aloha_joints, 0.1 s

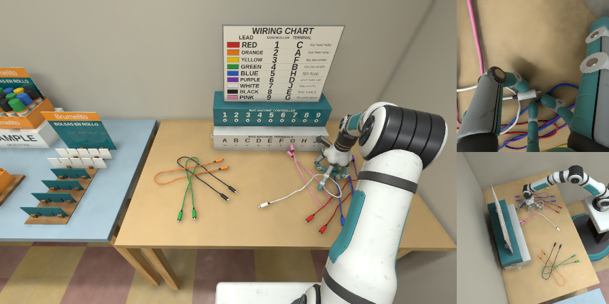R joints 24 41 87 0 52 85, 614 -252 845, 1 0 -100, -33 -94 0, 30, tips 0 -23 132, 113 -36 129, 13 18 133, -13 19 132, -113 -37 129. Torso joints 608. Base. Head 0 45. Camera 24 185 1557, 71 0 -71, 0 -100 0
[0.427, 0.722, 1.510, -0.001, 0.902, 1.484, 0.19, 0.000, -0.023, 0.132, 0.113, -0.036, 0.129, 0.013, 0.018, 0.133, -0.013, 0.019, 0.132, -0.113, -0.037, 0.129, 0.608, 0.000, 0.000, 0.000, 0.001, 0.785]

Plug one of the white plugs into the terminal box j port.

[0.428, 0.673, 1.517, 0.002, 0.944, 1.481, 0.17, 0.000, -0.022, 0.132, 0.113, -0.037, 0.129, 0.013, 0.017, 0.133, -0.013, 0.018, 0.132, -0.113, -0.036, 0.129, 0.608, 0.000, 0.000, 0.000, 0.001, 0.785]
